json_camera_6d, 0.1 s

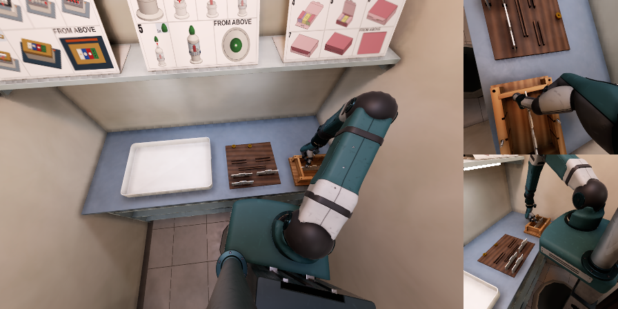R 452 38 934, 39 79 48, -52 -24 82, 0, tips 64 32 115, 21 44 118, 5 36 71. Base. Camera 964, 0 -48 -88
{"arm": {"position": [0.452, 0.038, 0.934], "rotation": [-0.762, 0.564, -0.317, -0.519, -0.241, 0.820], "gripper": 0.000, "thumb": [0.064, 0.032, 0.115], "index": [0.021, 0.044, 0.118], "middle": [0.005, 0.036, 0.071]}, "base": [0.000, 0.000, 0.000]}

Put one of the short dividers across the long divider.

{"arm": {"position": [0.390, 0.041, 0.931], "rotation": [-0.638, 0.697, -0.326, -0.604, -0.190, 0.774], "gripper": 0.000, "thumb": [0.064, 0.032, 0.115], "index": [0.021, 0.044, 0.118], "middle": [0.005, 0.036, 0.071]}, "base": [0.000, 0.000, 0.000]}
